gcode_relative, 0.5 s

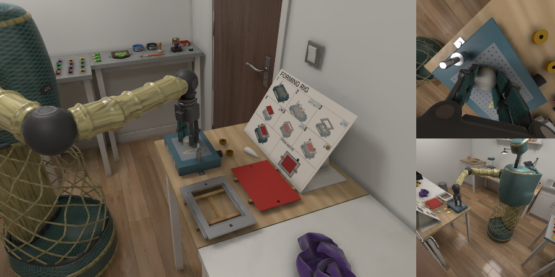R 757 24 61, 0 0 -100, 93 -38 0, 39. Base. Camera 1048 -918 706, -18 81 -55, 98 22 0

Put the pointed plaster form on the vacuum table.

G91 G1 X-0.2 Y0.2 Z3.0 A0.1 B-0.1 C0.0 S51.6
